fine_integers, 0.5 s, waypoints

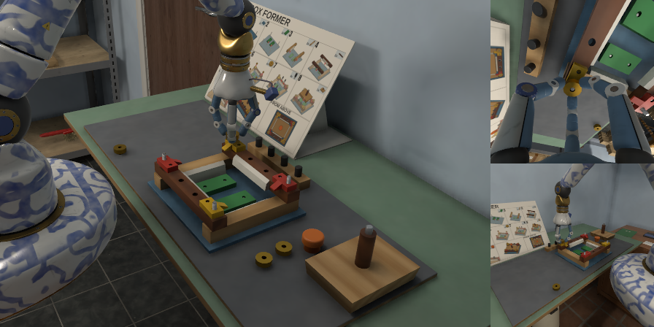R 527 93 100, 0 2 -100, -99 11 0, 27, tips 0 -21 146, 18 11 147, -19 11 147. Base. Camera 1 -744 609, 48 71 -51, 84 -54 3
52713,9278,10027,-20846,23281,181,2714,0,-2134,14633,1850,1053,14662,-1918,1094,14670,0,0,0

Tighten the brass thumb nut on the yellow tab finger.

52711,9256,9985,-9567,29770,283,799,0,-698,13967,-104,48,13619,-5,-50,13589,-3,-4,-1
